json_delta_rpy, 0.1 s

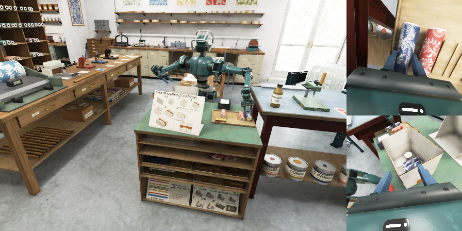R 514 -127 238, -1 87 -50, 100 0 -1, 70. L 439 654 46, 15 27 -95, 30 -93 -21, 40. Base. Camera 2136 871 786, -78 -45 -44, -51 86 1

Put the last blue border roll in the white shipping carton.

{"left": {"position": {"x": -0.5, "y": -9.9, "z": 15.3}, "rotation": {"roll": -0.5, "pitch": 0.2, "yaw": 0.1}, "grip": 0.29}}
